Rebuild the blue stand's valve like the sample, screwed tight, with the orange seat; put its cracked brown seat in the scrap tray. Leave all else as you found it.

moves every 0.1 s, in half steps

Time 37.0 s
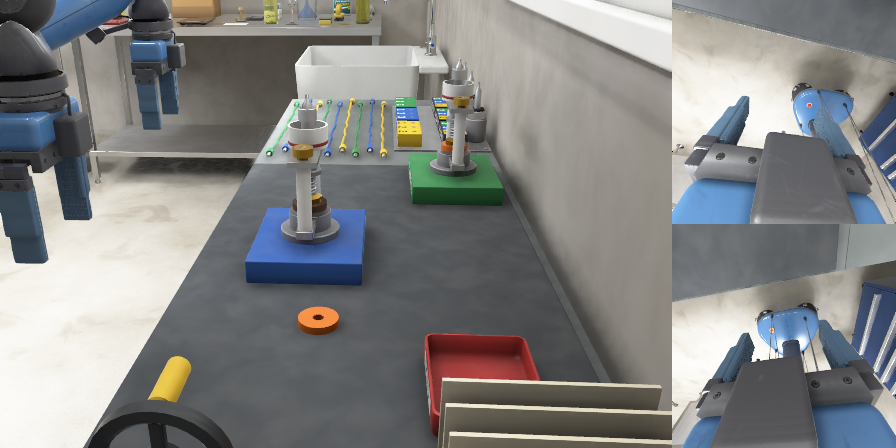C523 R429567400500600500495500400094e357531374 L425567520500600500495500400094e358532484

hold
B501503500
B505511500
B509522499
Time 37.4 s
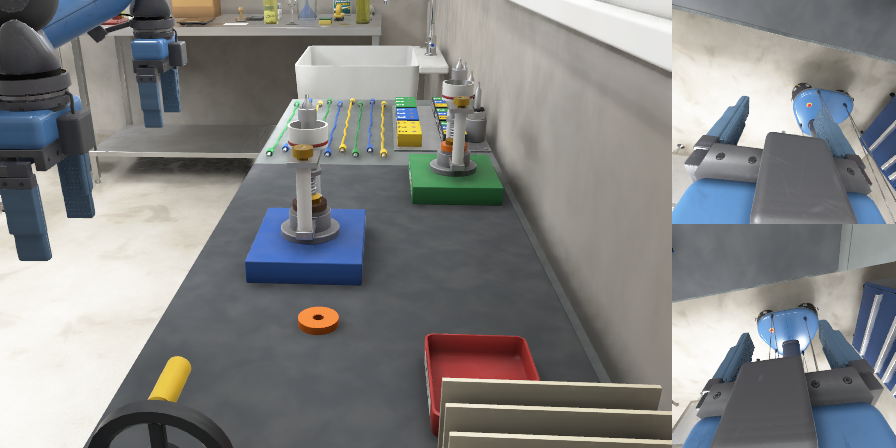C523 R430566402500600500495500400094e358531375 L426566522500600500495500400094e359532486

B513533499
B517542499
B521549499
B523554499
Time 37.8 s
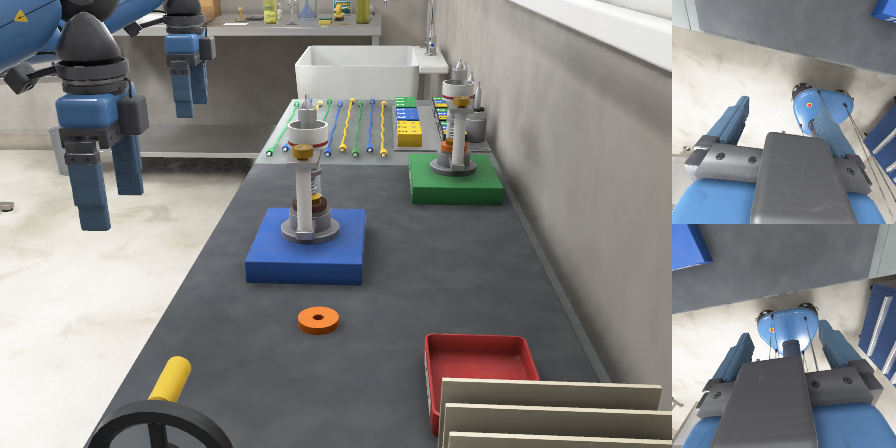C523 R439567422500600500495500400094e366531393 L436567542500600500495500400094e367532503

B523557499
B523558499
B523557499
B522554499
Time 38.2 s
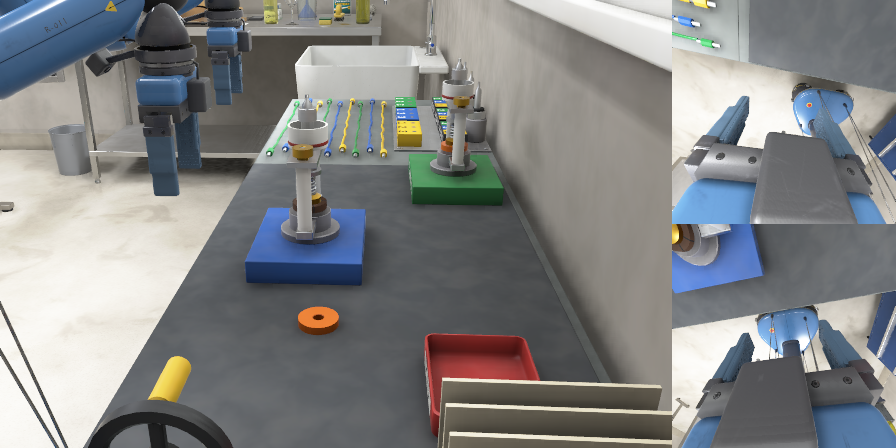C523 R451567447500600500494500400094e378531418 L449567567500600500494500400094e380532529

B520549499
B518542499
B514534499
B510524499
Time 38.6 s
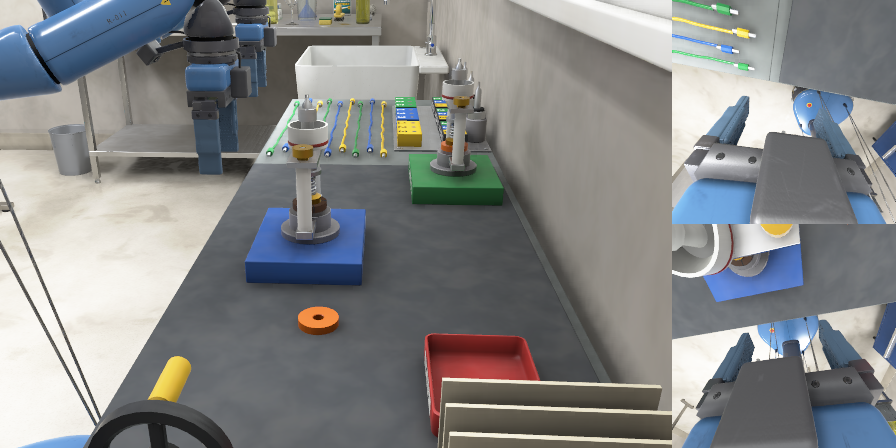C523 R460567465500600499494499400094e387531437 L458568585500600499494499400094e389532548

B505513500
hold
hold
hold
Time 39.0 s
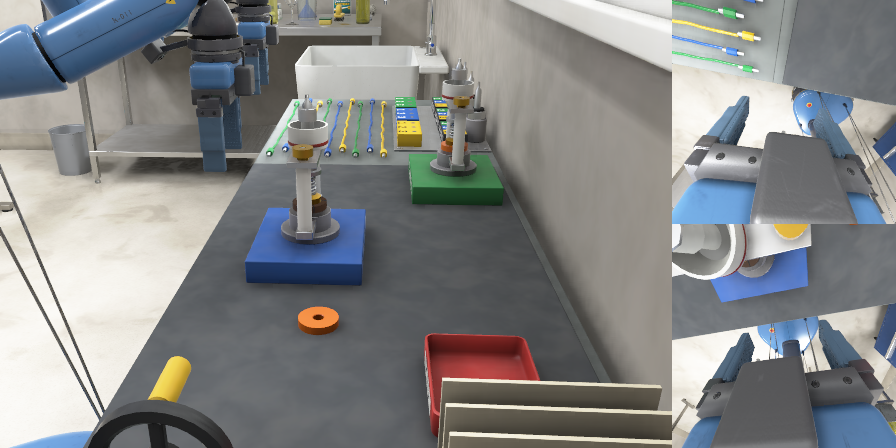C523 R460567466500600500494500400094e388531440 L458567585500600500494500400094e390532551

hold
hold
hold
hold
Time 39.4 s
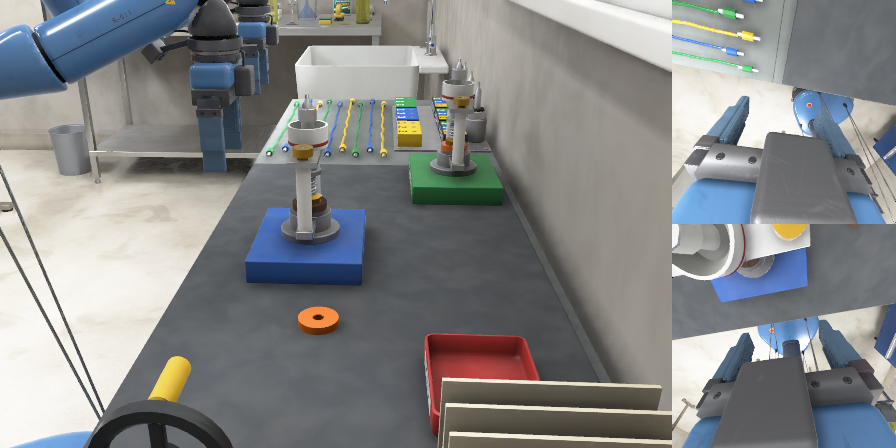C523 R460567466500600500494500400094e388531440 L458567586500600500494500400094e390532551

hold
hold
hold
R499500475501500497500 L508492474503522493460
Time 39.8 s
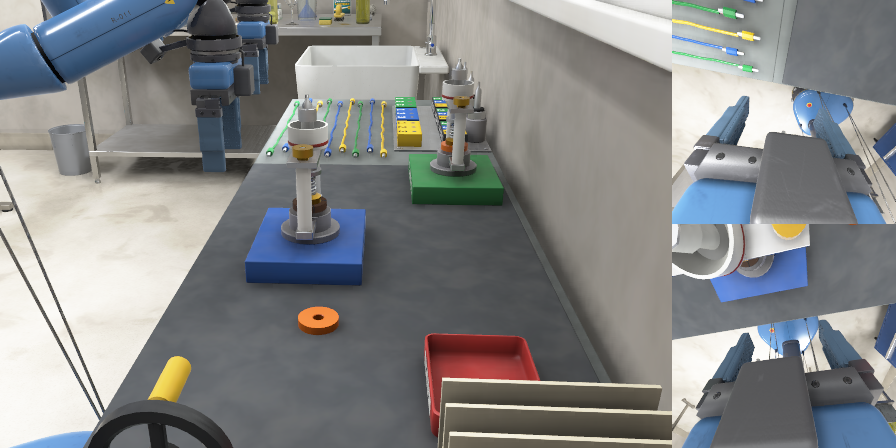C523 R460567465500600500494500400094e388531440 L458566585501600500492500400094e390532551

R498500450501500495500 L519486447507548489460
R497498428501500495500 L526480422507566489460
R495496413501500495500 L528476406508578490500
R495496405500500496500 L529474399508584490500
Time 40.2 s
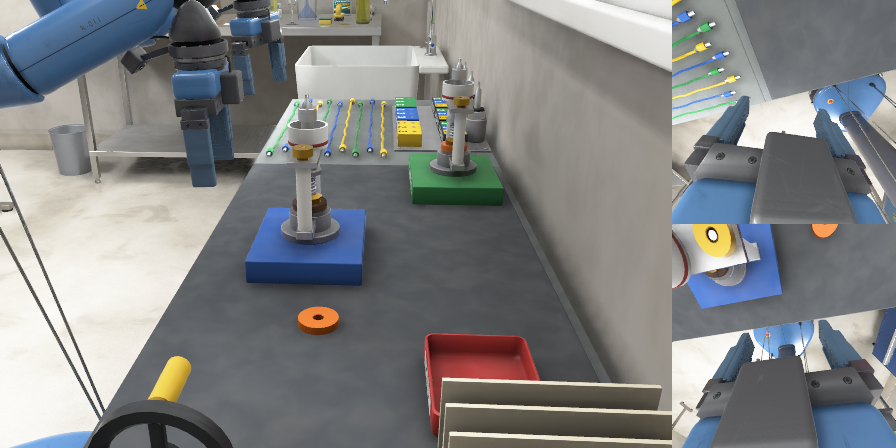C523 R459566448505600501494502400094e383534434 L464562567510599504442509419094e388534544

R495496405500500496500 L529474399509584492500
R496496407497500495500 L528474402508584493500
R495496410 L529474404508584493460
R495494413498500497500 L531476403510584494466
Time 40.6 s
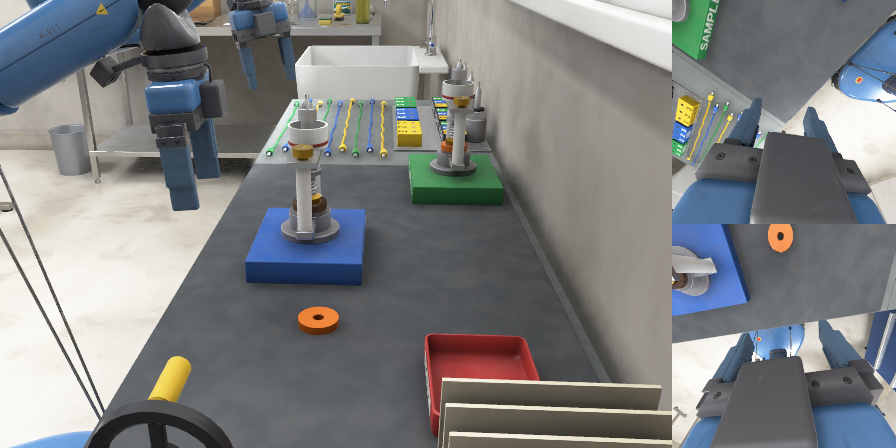C523 R458565427508600500494501400094e380535428 L471556545517598502405517472055e389534538

R496492419498500497500 L530476401510582494500
R497494437 L529474399510582494500
R498496457497502499500 L527474400511584496500
R498498480 L527474400511584496500
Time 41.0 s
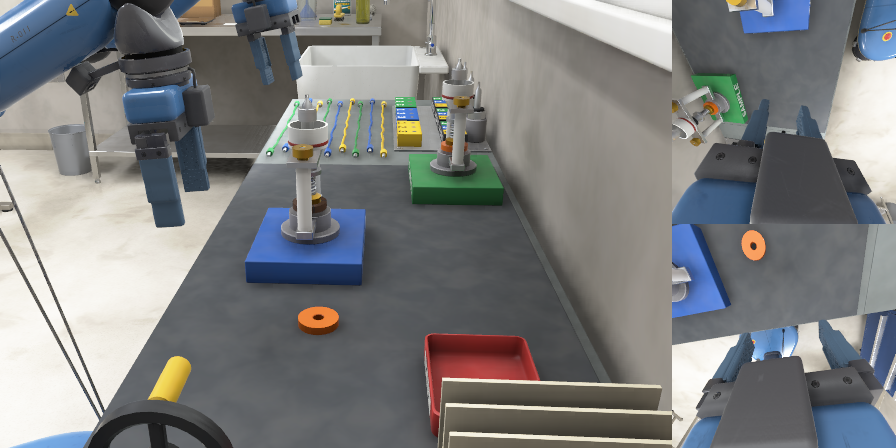C523 R458564415509600499494500400094e379535424 L477551522521598498409520537041e394532532

R500500496 L527474400511582496500
L527476400512582497500
L525478401512584497500
L525480401512584500500
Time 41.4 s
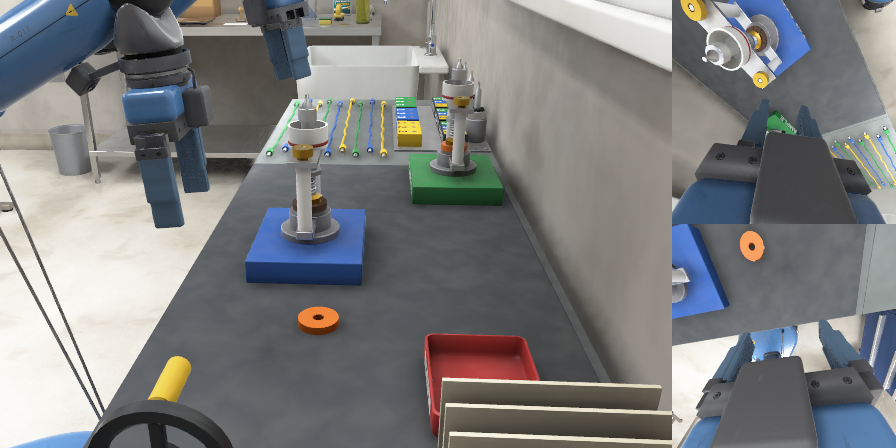C523 R458564415509600499494499400094e379535424 L483546500520598494451515586041e403527523

L524486400514584503500
L523492402515582510500
L520496409514576512500
L515498431510560513500
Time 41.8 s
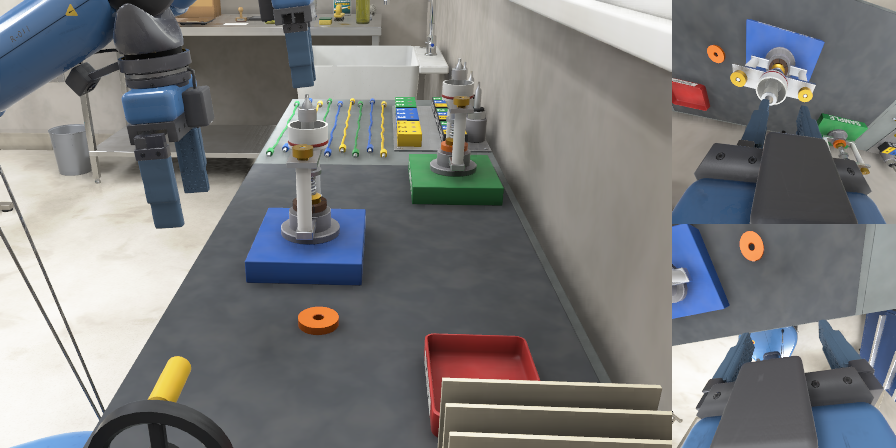C523 R458564415509600499494499400094e379535424 L488544478509600496508503600041e414517512

L510500454506542510500
R498498501 L504500479503520505500
L500498496501506502500
L498498501
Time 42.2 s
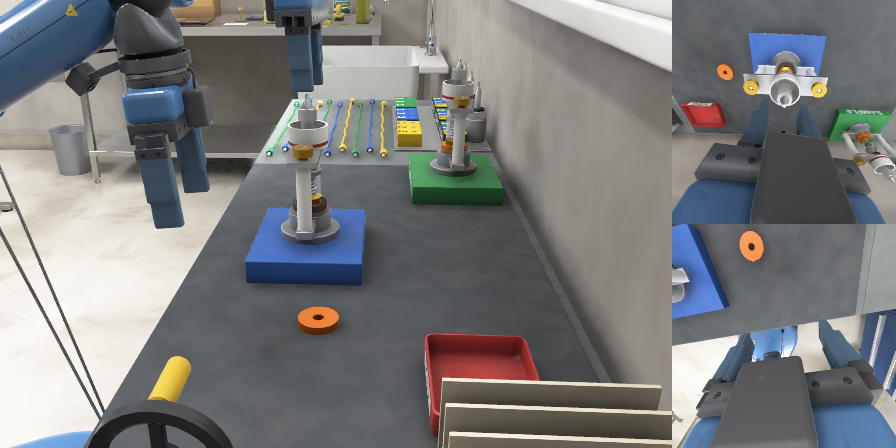C523 R458564415509600499494499400094e379535424 L489544474504600498522501598041e418512507

hold
hold
hold
L498510501502498503500
L497520502504498507500
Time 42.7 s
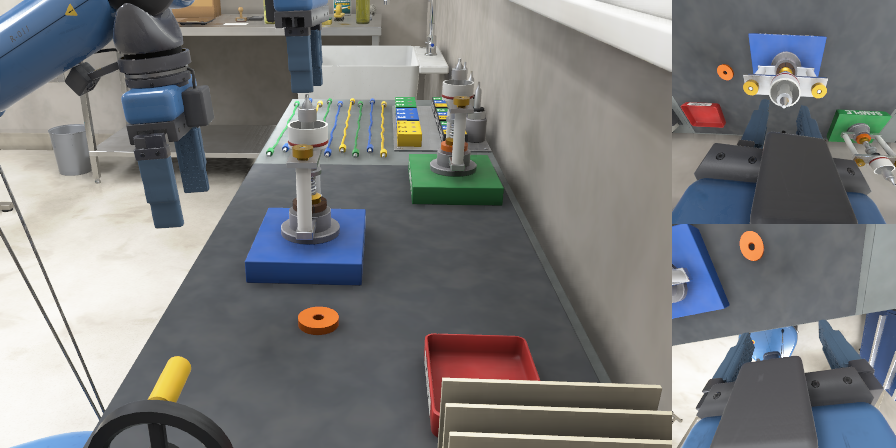C523 R458564415509600499494499400094e379535424 L489545474503600498521501598041e418512507

L498534501504500507500
L498546501
L499542498
L499530498
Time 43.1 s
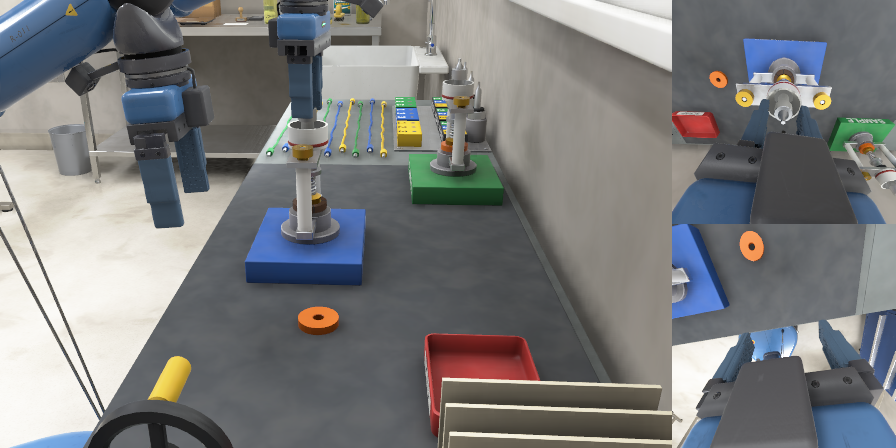C523 R458564415509600499494499400094e379535424 L489554474500600500521500598041e418512507

L500514500
hold
hold
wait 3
L499498503
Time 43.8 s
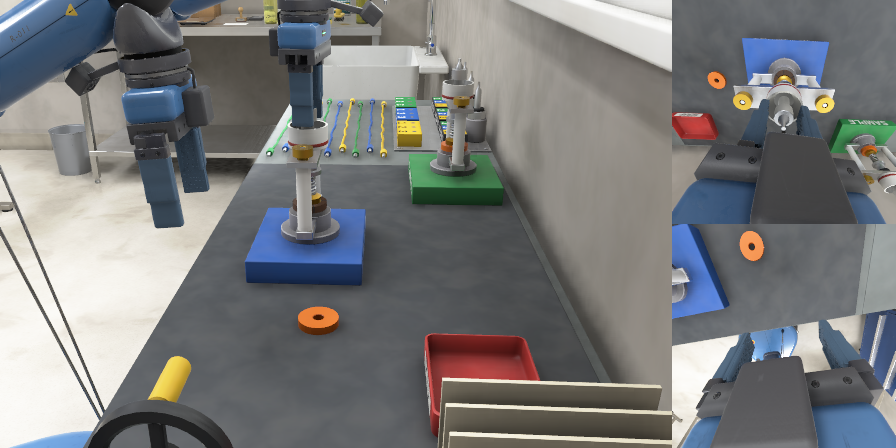C523 R458564415509600499494499400094e379535424 L489556474500600500521500598041e418513508

hold
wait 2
L499500498500500500460
hold
hold
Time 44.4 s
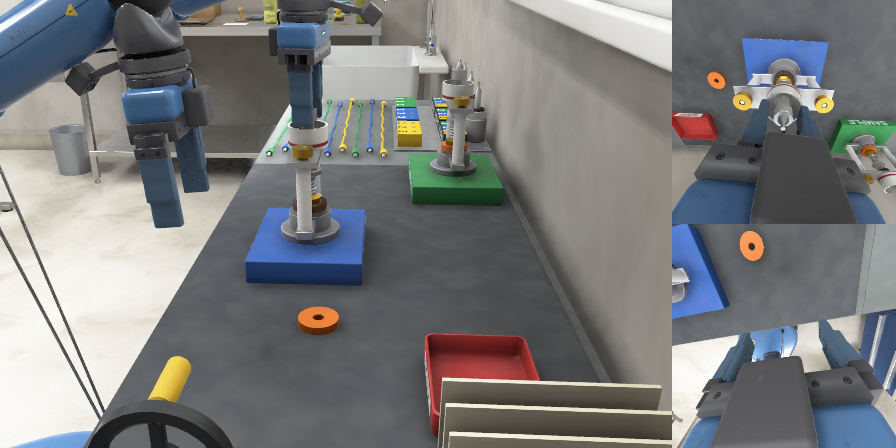C523 R458564415509600499494499400094e379535424 L489556474500600500521500598041e418513508

hold
hold
hold
L501500502500474500500
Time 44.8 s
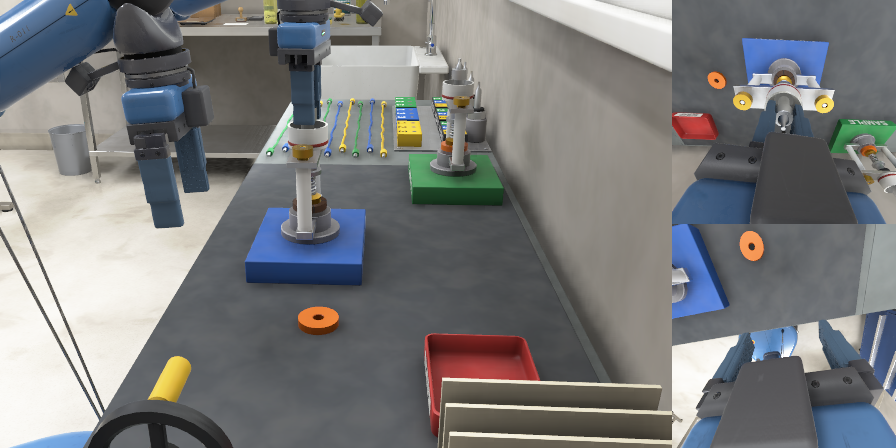C523 R458564415509600499494499400094e379535424 L489556474500600500521500598024e418513508

L501498502500426500500
L501498502500394500500
L500498500498384501500
L500498500498384501500
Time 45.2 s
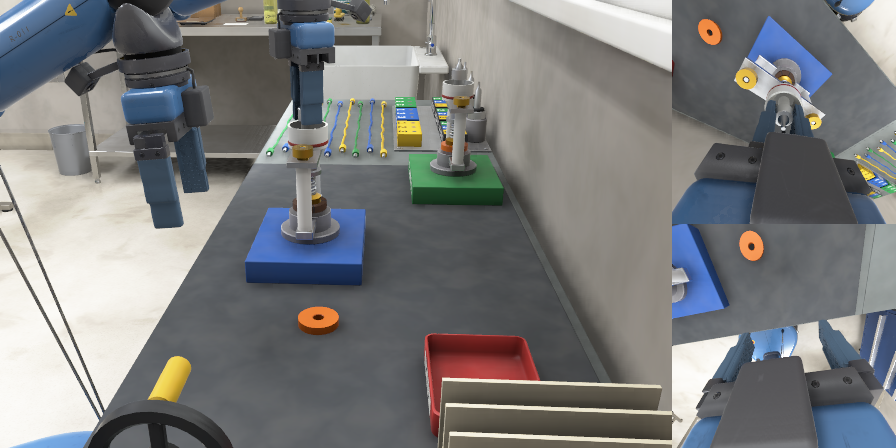C523 R458564415509600499494500400094e379535424 L489556474500600500452500588024e418513508

L500498500500384500500
L501498502500384500500
L501498502499384498500
L501498502499384498500
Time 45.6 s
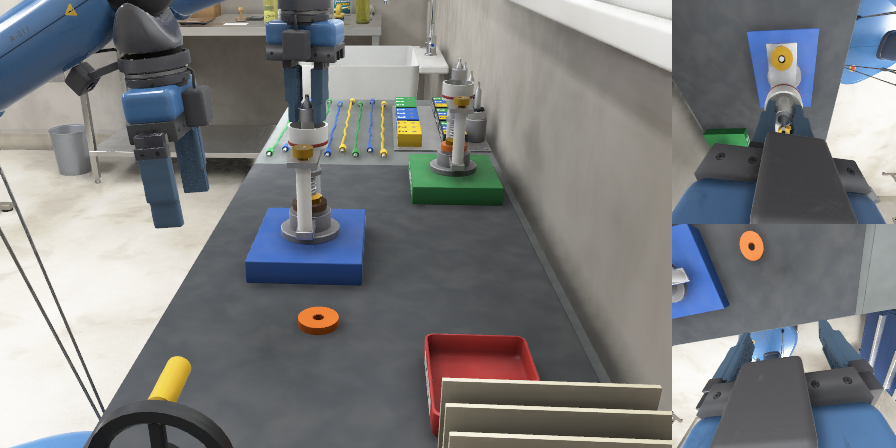C523 R458564415509600499494499400094e379535424 L489556474500600500402500518024e418512508

L501498502500384500500
L501498502499384498500
L501498502499382498500
L501498502500384500500
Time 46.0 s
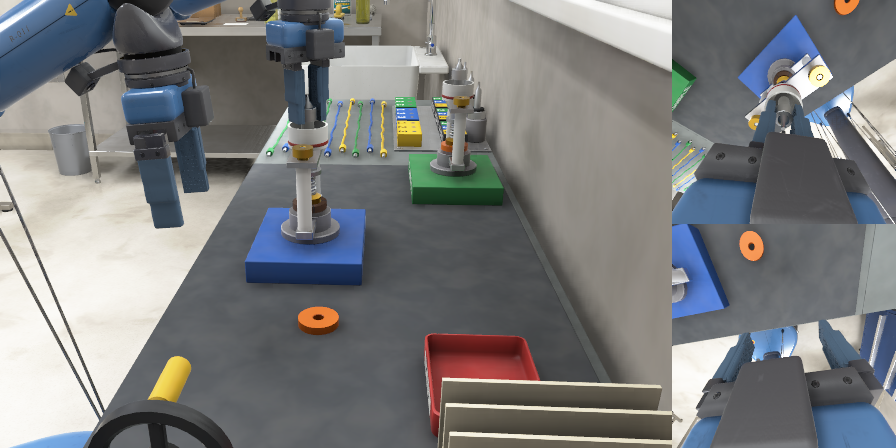C523 R458564415509600499494499400094e379535424 L489556474500600500425500434024e418512508

L500498500500384500500
L500498500500382500500
L501498502500384500500
L501498502500384500500
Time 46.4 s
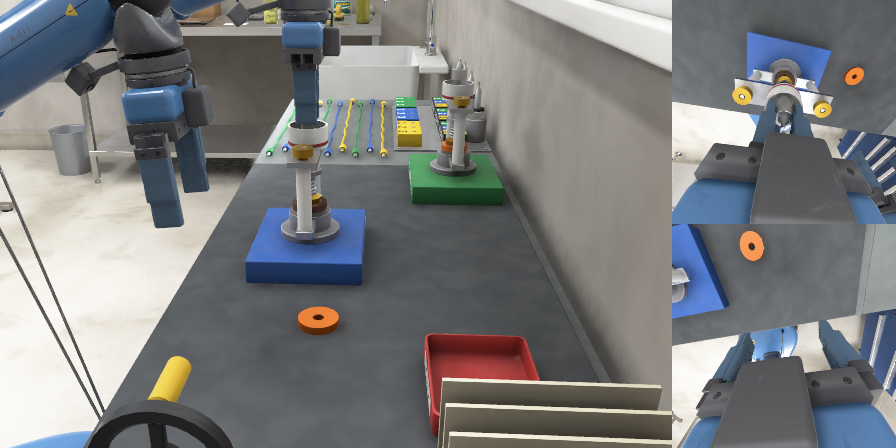C523 R458564415509600499494499400094e379535424 L489556474500600500505500400024e418512508

L501498502500384500500
L501498502500384500500
L500498500500384500500
L500498500500384500500
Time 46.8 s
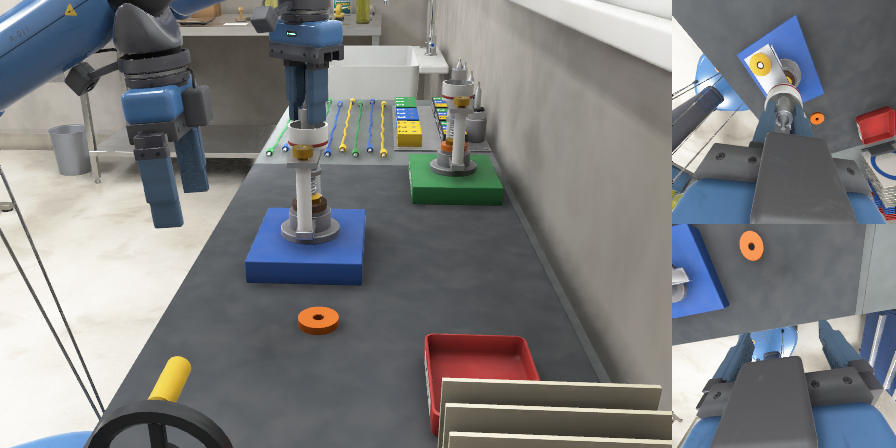C523 R458564415509600499494499400094e379535424 L489556474500600500581500441024e418512508

L500498500500384500500
L501498502500384500500
L501498502500382500500
L501498502500382500500
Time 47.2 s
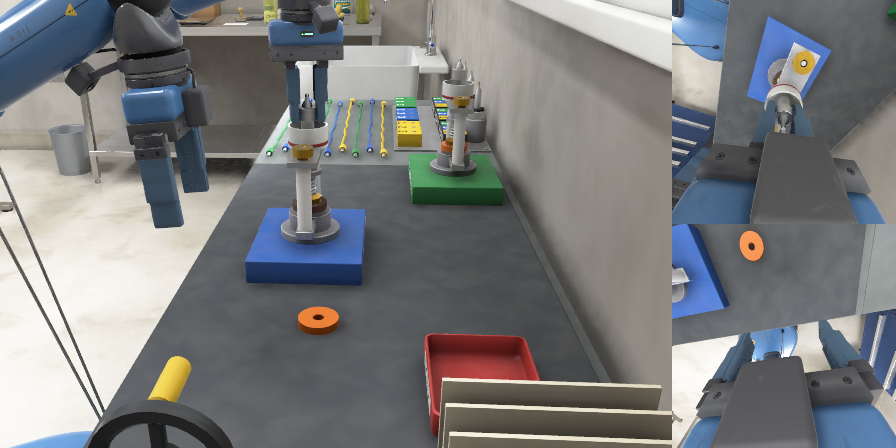C523 R458564415509600499494499400094e379535424 L489556474500600500596500527024e418512508

L500498500500384500500
L500498500500412500500
L500498500500458500500
hold
